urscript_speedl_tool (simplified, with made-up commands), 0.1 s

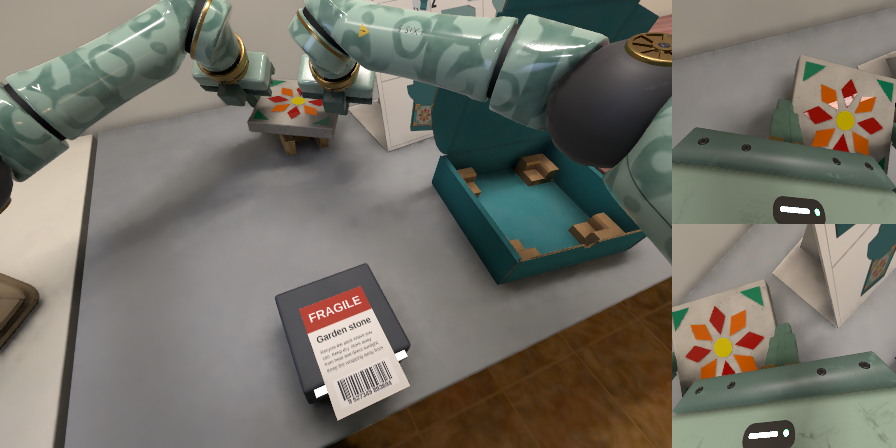R 12 317 516, 10 82 57, 98 0 -17, 0. L -151 315 537, 7 81 58, 99 1 -13, 0. Base. Head 0 52. Camera 408, 0 79 61, 100 0 0

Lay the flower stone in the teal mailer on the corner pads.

right: speedl(in_tool([-0.109, 0.018, -0.093, 0.05, 0.01, -0.09]), a=5)
right: rq_move(254)
left: speedl(in_tool([-0.132, 0.028, -0.117, 0.11, 0.01, -0.11]), a=5)
left: rq_move(254)
set_base([0.000, 0.000, 0.00])
set_head([0.00, 0.00])
